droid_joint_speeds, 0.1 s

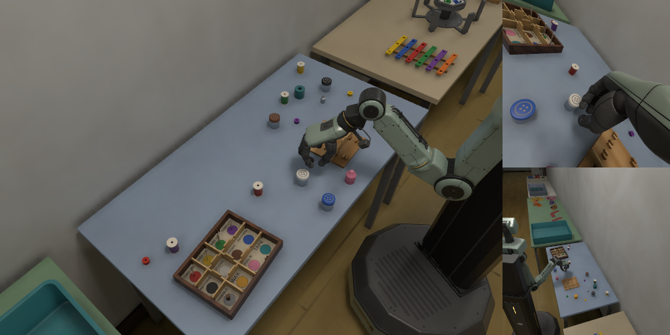R joints 48 2 130 9 -96 -9, 421 -297 80, 2 1 -100, 83 -56 1, 12, tips 19 41 148, 31 72 150, 9 72 150, -13 48 80. Torso joints 615. Base. Camera 916 355 1025, -25 -59 -77, -90 43 -4

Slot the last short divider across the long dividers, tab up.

[0.43, -0.17, 0.22, -0.17, -0.08, 0.16, 0.89, 0.000, 0.000, 0.000, 0.000, 0.000, 0.000, 0.000, 0.000, 0.000, 0.000, 0.000, 0.000, 0.000, 0.000, 0.000, 0.00]
